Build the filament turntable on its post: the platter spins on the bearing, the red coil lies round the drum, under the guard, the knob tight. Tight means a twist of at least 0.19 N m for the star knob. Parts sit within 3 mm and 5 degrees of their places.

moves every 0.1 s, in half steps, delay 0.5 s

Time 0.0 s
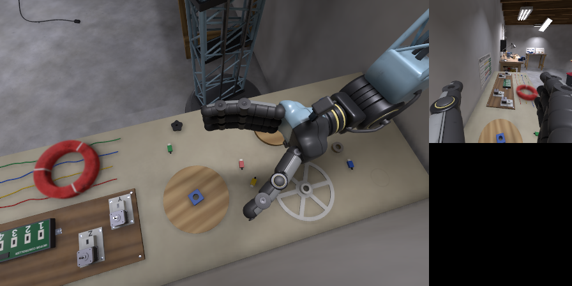C570 R510587275408507461461504592152t500408676i530590678m500590678r470590678e592473336

hold
B495500500
B484500500
B469500500
B456500500
B447500500
B444500500
B446500500
B453500500
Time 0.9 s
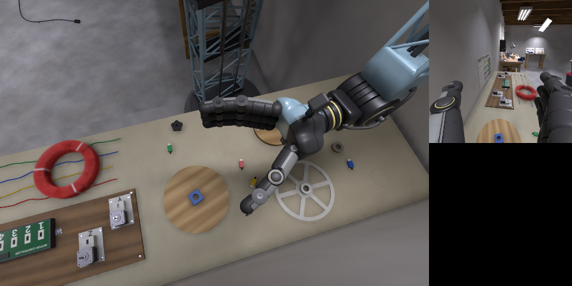C570 R507588280408507461461504592152t500408676i530590678m500590678r470590678e588473341

B464500500
B479500500
hold
hold
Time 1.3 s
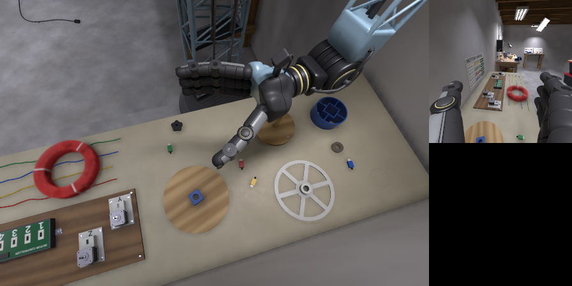C570 R494587301408507461461504592152t500408676i530590678m500590678r470590678e576473361

hold
hold
hold
hold
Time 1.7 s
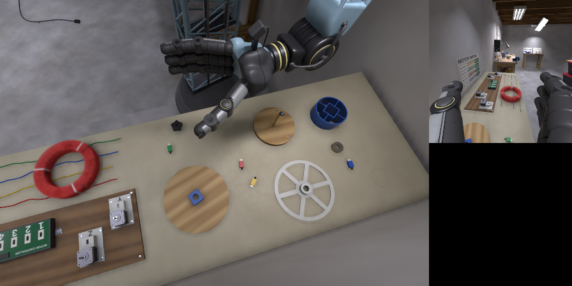C570 R489587310408507461461504592152t500408676i530590678m500590678r470590678e570473370

hold
hold
hold
Ri500505498r500505498
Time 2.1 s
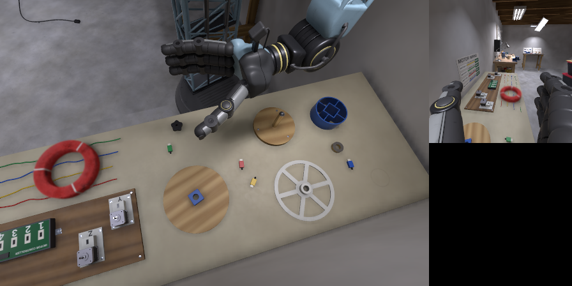C570 R489587310408507461461504592152t500408676i530590678m500590678r470590678e571473370

Ri500516492r500516492
Ri500522488r500522488
Ri500523486r500523486
Ri500516489r500516489
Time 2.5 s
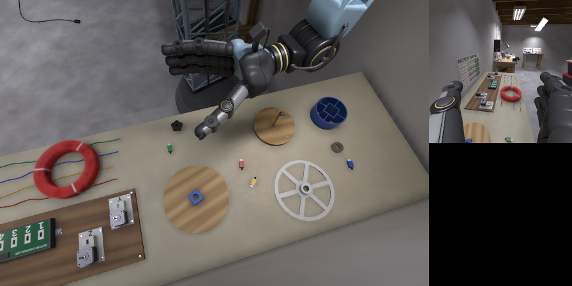C570 R489587310408507461461504592152t500408676i530590678m500590678r470590678e571473370

Ri500513490r500513490
Ri500509493r500509493
hold
Rt500502500m500499500
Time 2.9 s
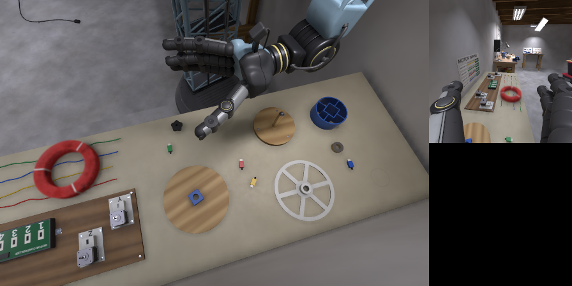C570 R489587310408507461461504592152t500407676i530610668m500590678r470610668e571473370

R508500500493502495500t500505500i500501499m500495500r500501499
R520500500484504489500t500508500m500492500
R537500501470508479500t500510500m500490500
R547500501460512471500t500511500m500490500
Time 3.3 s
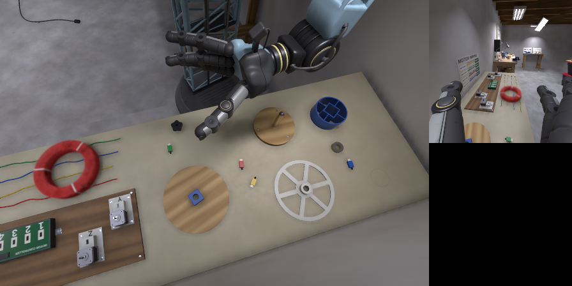C570 R489587310408507461461504592152t500407676i530624658m500590678r470624658e571473370

R557500501455516466500t500509499m500490499
R559500501450520461500t500507499m500489499
R559502501449520459500t500506499m500490499e487460519
R559502501451522458500t500506500m500490500
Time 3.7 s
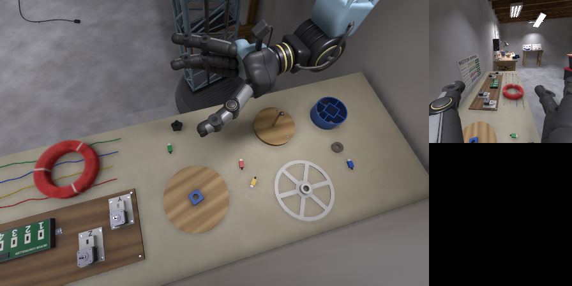C570 R493588310408510463465519592144t500415676i530625657m500582679r470625657e571471371

R557504501453524456500t500507500m500489500
R559506501455526456500t500508500m500488500
R559508501457528455500t500509500m500488500
R557510499459528455500t500509500m500488500
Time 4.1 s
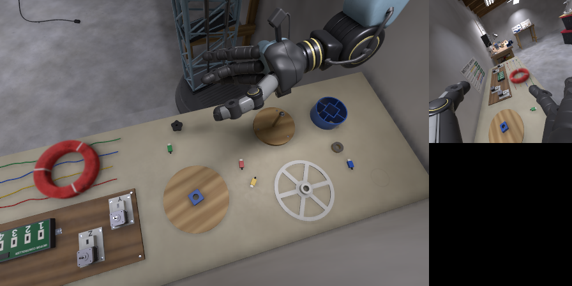C570 R506588310408524469488558580121t500425676i530625657m500569678r470625657e571464376

R555510500459530457500t500509500m500488500
R555512502461534457500t500509500m500488500
R557514501463536456500t500509500m500488500
R555516502463538456500t500509500m500495500
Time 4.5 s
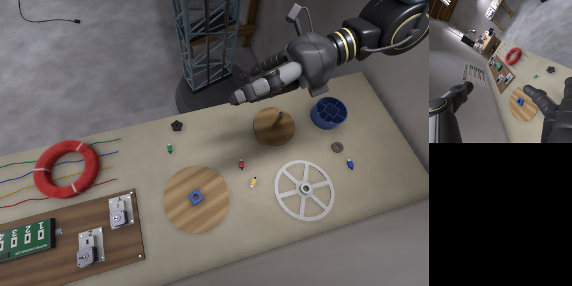C570 R519590311414544475526580554100t500433676i530625657m500556678r470625657e568456380

R555518502465540456500t500509500m500495500
R558520503469540455500t500510500
R557522501469542457500t500511500e476482505
R555524502471544457500t500512500e478488502
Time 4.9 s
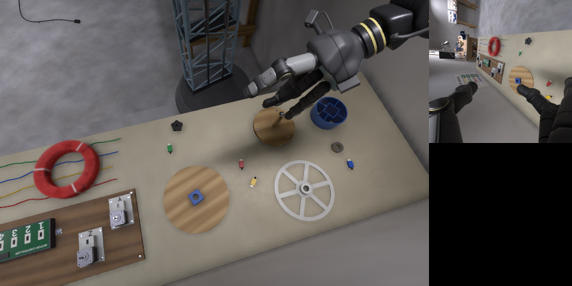C570 R532593311426564478561577517077t500442676i530625657m500542678r470625657e565450384

R553528502473546456500t500504499i500498502m500492499r500498501
R556530504476548458500t500501500i500500501m500499500r500500501
R558532503478550457500t500502500
R558534503480550459500t500503500m500499500
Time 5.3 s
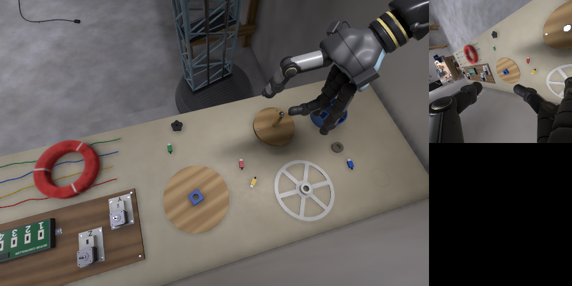C570 R545598312443580480582552477062t500452676i530625657m500537678r470625657e562447386

R555536502482550459500t500509499i500497503m500489498r500496504
R558540503484552458500t500502500i500501499m500502500r500501500
R558542503486554460500t500501500m500504501
R558546503487554462500i500502498
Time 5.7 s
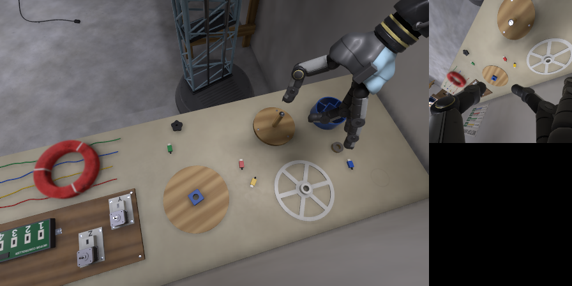C570 R558605312464591481578518440054t500457676i530625657m500535678r470624657e560446386

R558550503489554461500
R560550505491556461500
R558554505491556461500
R560558505491556461500
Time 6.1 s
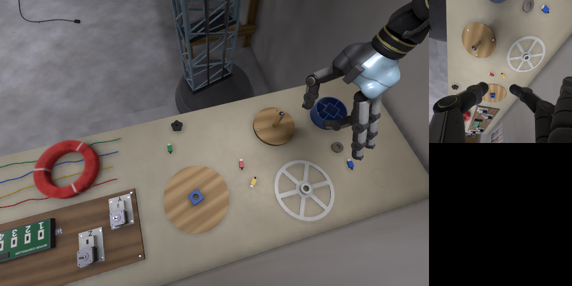C570 R571613313484597479548489413048t500462676i530624658m500533677r470624657e561448384

R560562507493556463500
R562564504493556463500
R562568504493556463500
R564572506495556462500
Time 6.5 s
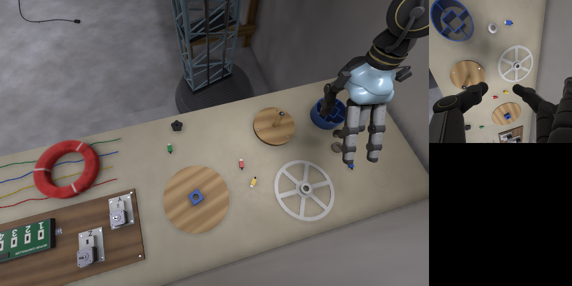C570 R585624313502597475502475403051t500462676i530625657m500536678r470624658e565454381

R565574508495556462500
R562576506493554463500e520580464
R556570506492546467500e516580466
R548562507492538471500e508574470
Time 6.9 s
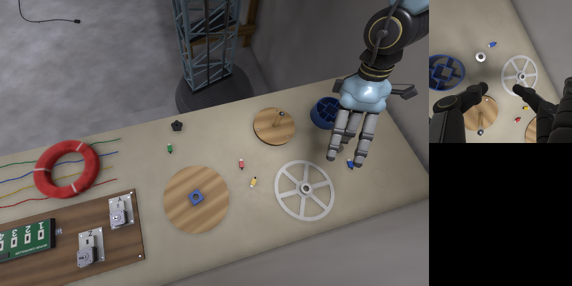C570 R599637314515593466454476414051t500462676i530625657m500536678r470624658e571465375

R534544506494528479500e504558477
R519528504497516486500e501538485
R511516502498506492500e500522492
R507508503499502496500e497510494
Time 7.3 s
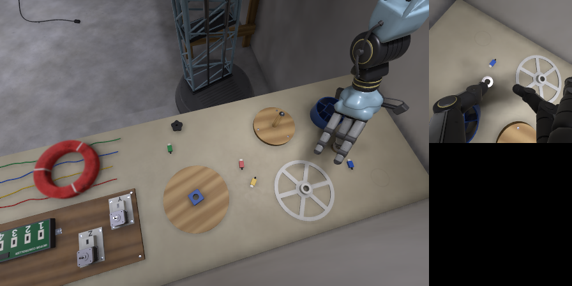C570 R613653315523586455420490441051t500462676i530625657m500536678r470624658e575482368

hold
hold
hold
hold
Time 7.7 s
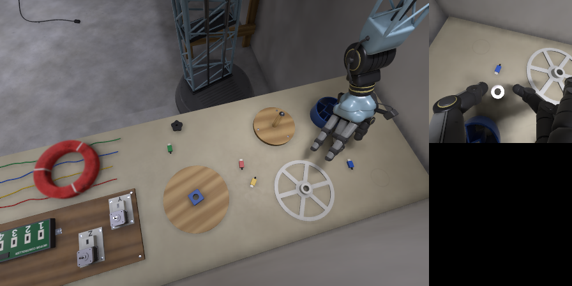C570 R618659315526582449411499454051t500462676i530625657m500536678r470624658e576491365

hold
R498514500
R496528503
R495544505
R495552505
R495552505
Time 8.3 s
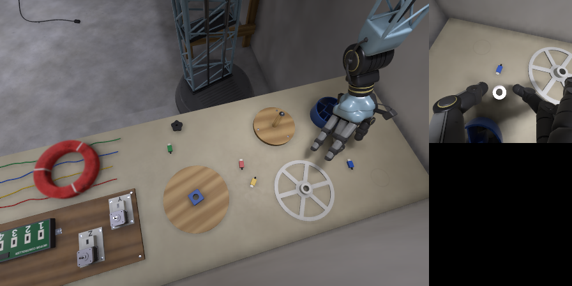C570 R619660315526582449411500454051t500462676i530625657m500536678r470624658e576491365

R498542502
R498530502
R500520500
R500510500
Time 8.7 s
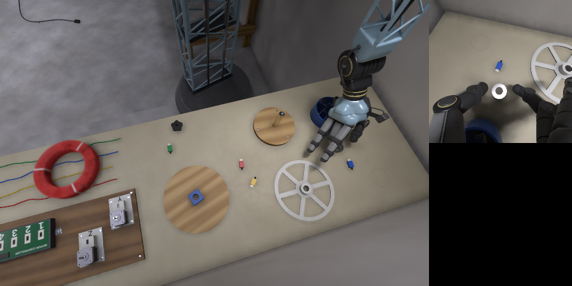C570 R618669316526582449411499454051t500462676i530625657m500536678r470624658e576499362

hold
Rt500499501
hold
Rt500500501m500498500
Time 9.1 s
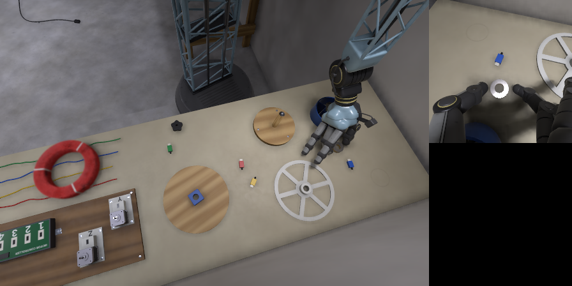C570 R618675316526582449411500454051t500462675i530625657m500536678r470624658e576506361

Rt500504501m500495500
hold
Rt500505500m500495500
Rt500505500m500495500
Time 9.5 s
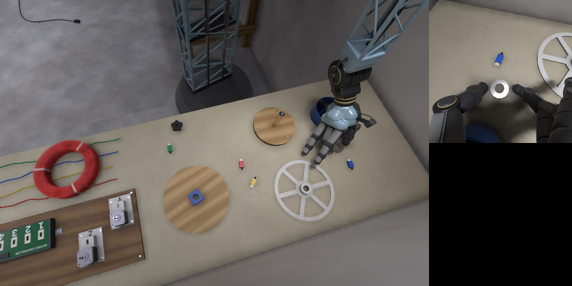C570 R618675316527582449411500454051t500462675i530625657m500536678r470624658e575506360

R498508498t500505500m500495500r500501499
Rt500505500m500495500
Rt500505500m500495500
Rt500506500m500495500
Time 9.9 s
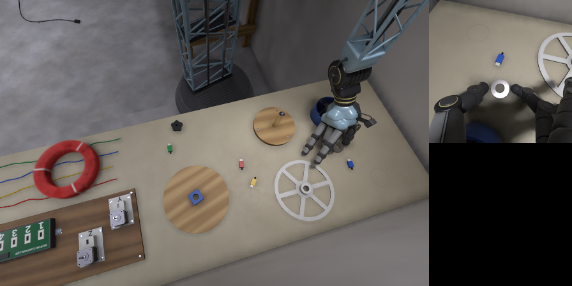C570 R618675317527582449411501454044t500464676i530625657m500531678r470624658e575506360

Rm500495500
Rt500502499m500498499
Rt500505499i500497503m500494498r500500499
Rt500508498i500493506m500490496r500496503
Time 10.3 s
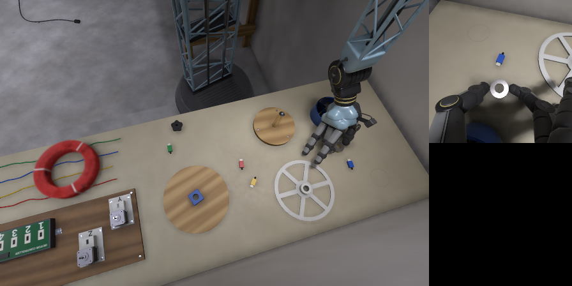C570 R618675317527582449411501454038t500465676i530625657m500526678r470623659e575506360

Ri500493506r500492506
R498506498i500492506r500492506
R498496498i500492506r500492506
R500484500i500492506m500493498
R502464500t500508498i500492505m500492498r500495503
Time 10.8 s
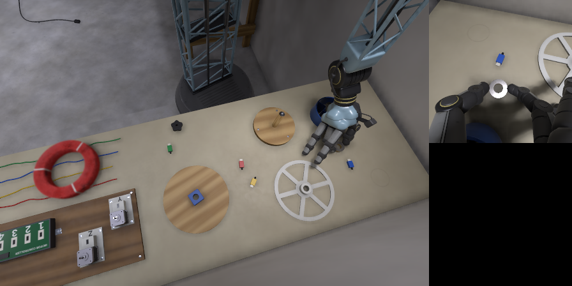C570 R618675317527582449411501454036t500464676i530623659m500523678r470620661e575506360

R496444501t500507498i500492505m500493498
R485428505500502500500t500504499i500493504m500496499r500503498e491430516
R473420509500504500500i500495503r500508495e483420518
R456420517500504500500t500504499i500497501m500494498r500509494e470418514
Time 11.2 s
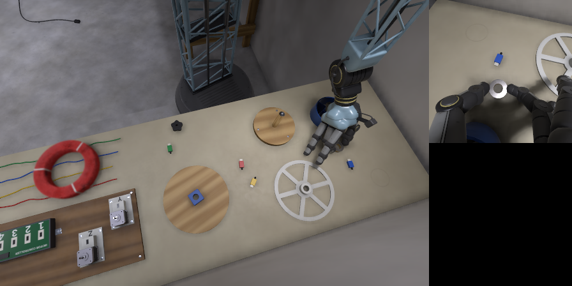C570 R618674316526582449411499454035t500466676i530613666m500523677r470609669e576504361

R439424522500504500500t500505499i500498501m500493498e460422512
R426436526500506500500i500497501m500492498r500502499e452432507
R416448528500508500500t500506498i500496502m500491497r500498501e447444502
R410464531500508500500t500507498i500494503m500490497e446458496
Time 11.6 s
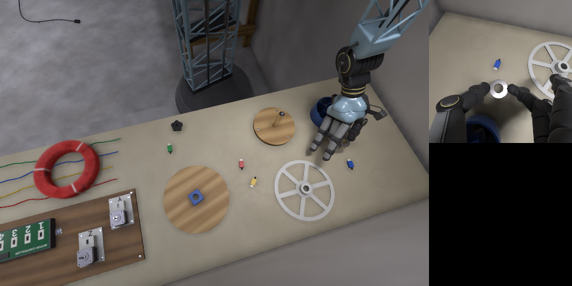C570 R615659318525582448410499456035t500466676i530605672m500525678r470606672e574490364

R406476532500508500500r500497502e446470492
R405488535500508500500i500496502e446484486
R407496534500508500500e448494483
R414506531502506500500e452502481
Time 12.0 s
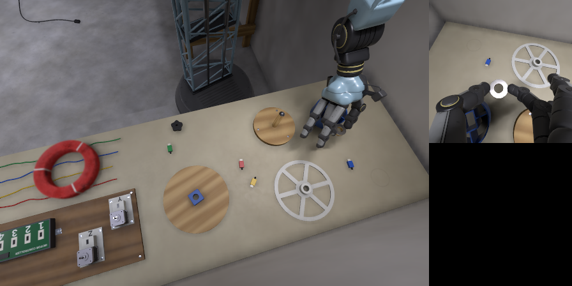C570 R599645323523582447409499460035t500466676i530601673m500524678r470611668e564474366

R424510527502506500500e458508482
R437510522500506500500e466512482
R450508518e471512485
R466506513500502502500e478508490
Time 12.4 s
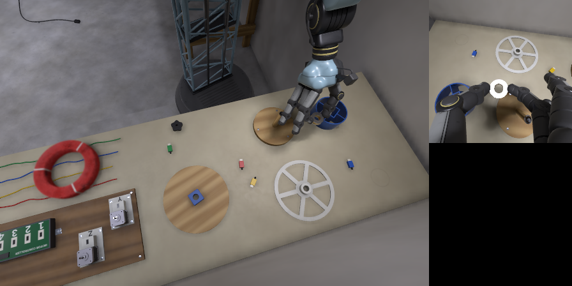C570 R578641330520581445406500465034t500467676i530596675m500524678r470605672e552470363

R477504506e487506494
R489504504500502500500e497504496
R494502503
hold
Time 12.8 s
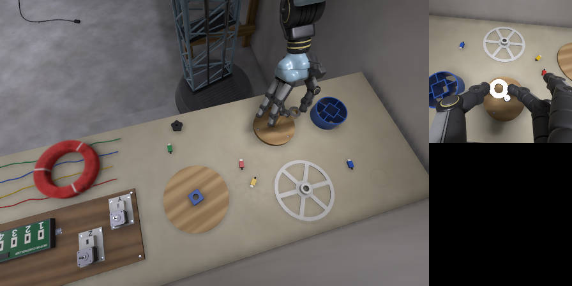C570 R564643335518582445405500468034t500467676i530596676m500524678r470605672e543472359

hold
hold
hold
hold
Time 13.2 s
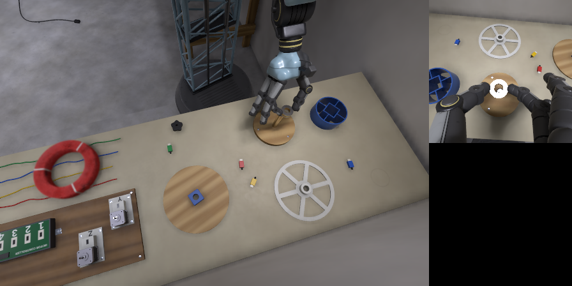C570 R561644336517582445405500469034t500467676i530596676m500524678r470605672e542473358

R495506505
R489512508
R493518505
R498520502
R500524502
R500526500
R500538498
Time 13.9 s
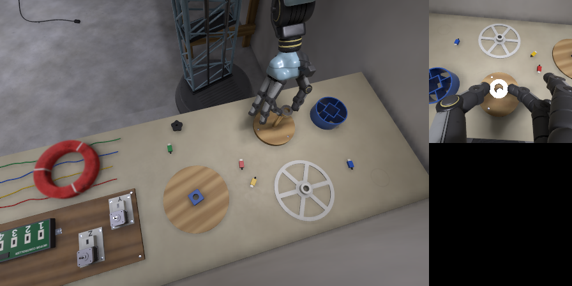C570 R560645337517582445405500469034t500467676i530596676m500524678r470605672e541475357

R500552500
R500562500
R500566500
R498558502t500505499i500499501m500491497
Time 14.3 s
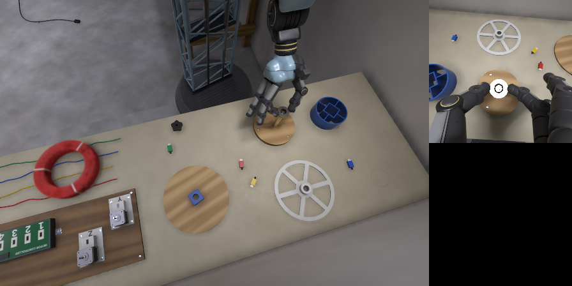C570 R560650337517582445405500469034t500467676i530596676m500524678r470605672e541480354

R498544502t500506499m500490497
R500530500e505532493
R500522500t500506499i500499500m500492498e507522497
R500512500t500504499i500502499m500495499r500504497e506512499
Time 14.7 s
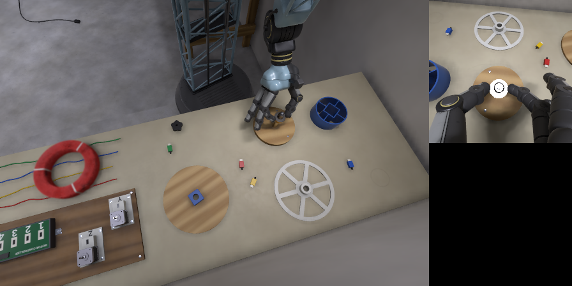C570 R560662337517582445405500469034t500467676i530596676m500524678r470605672e542494350

Rt500503500i500507496m500496499r500507495
Ri500509495m500494498r500508495
Rt500504499m500493497
Rt500503499i500502499m500494498r500503498
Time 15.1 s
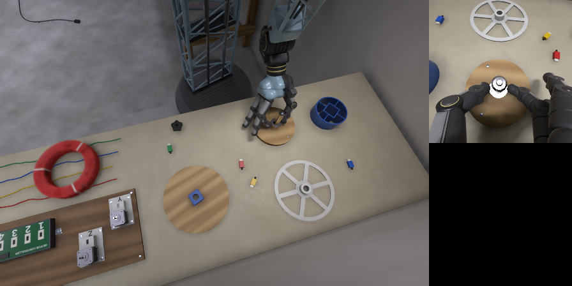C570 R560671337517582445405500469035t500466676i530595676m500524678r470605672e543503348

Rt500501500i500497502m500498500r500497502
Rt500499500i500496503m500501500r500495504
Rm500501500
R500500500t500498500i500498501m500501500
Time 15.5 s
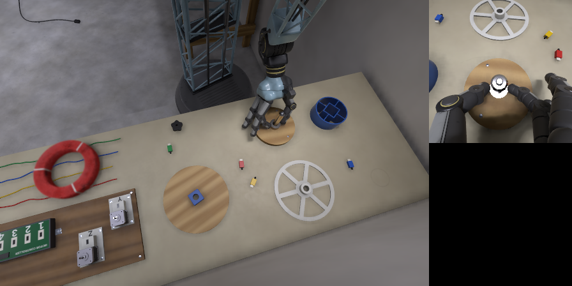C570 R560671337518581445405500469035t500466676i530601673m500525678r470610669e542503347

R500488500m500501500
R500468500t500496500m500503500
R500442502500500500500t500493500i500509495m500509500r500507495
R500422500t500492500i500516490m500512500r500512492
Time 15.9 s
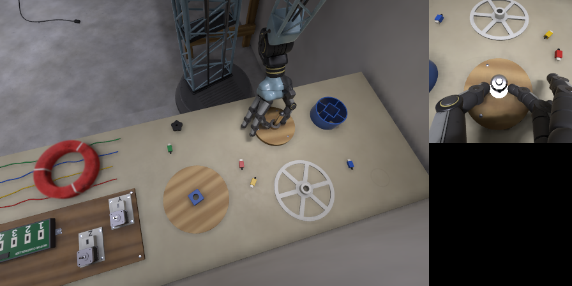C570 R560671337518581445405500470036t500466675i530600674m500526678r470609670e542503348

R495408495t500494500i500518489r500510493
R485406487502498500500t500498501i500516489r500514489e472396536
R463420466501494496500i500511491e438410526
R443440446500492492500t500502500i500507494r500509492e405436516
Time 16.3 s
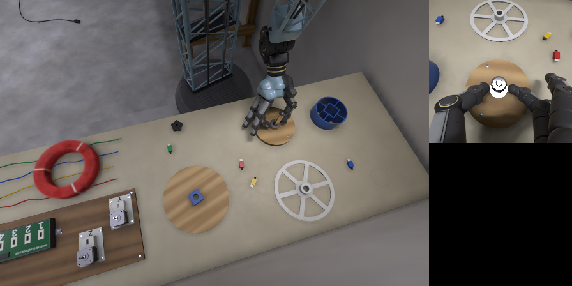C570 R560667337518582445405500470041t500463675i530599675m500528678r470605672e542496349

R428466432500492488500r500505496e407464506
R423486427499490486500r500505496e422488499
R423498429499490486500i500501499r500505496e421504493
R424502431500490488500e401512493
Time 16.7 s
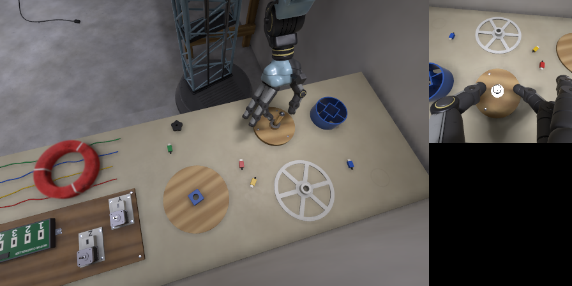C570 R558647335519582446405501468058t500457676i530619662m500538678r470617664e535475356

R419506430498490488500e387520493
R421510428494490491500e387528495
R423516429495492495500r500501499e402534496
R425520429494492499500
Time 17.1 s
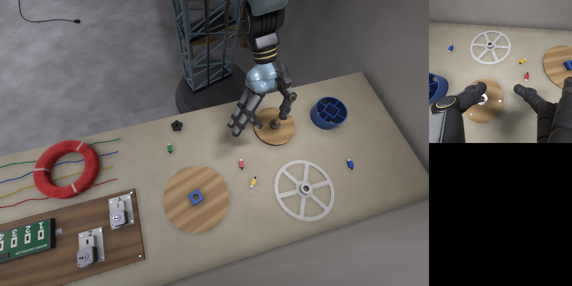C570 R543641320529579447408509462057t500459676i530624657m500539678r470622660e517470356

R428524430495490505500
R428528430496490509500
R428528430494492511500e468540492
R428530432494492513500e480542490
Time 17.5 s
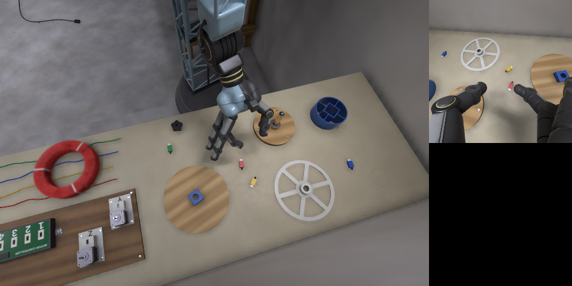C570 R526642305539576448412514455056t500459676i530625657m500539678r470624658e494476355

R432532434496492513500e482544489
R435532435498492513500
R440530444498494513500
R453524454498496509500
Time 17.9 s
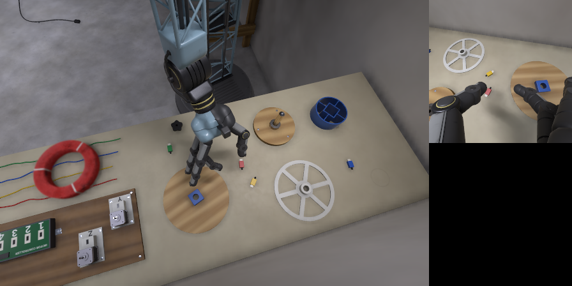C570 R510648289539576448415509448056t500459676i530625657m500539678r470625657e482485354

R469516467499496504500
R480512481499498504500
R488504490
R497502496
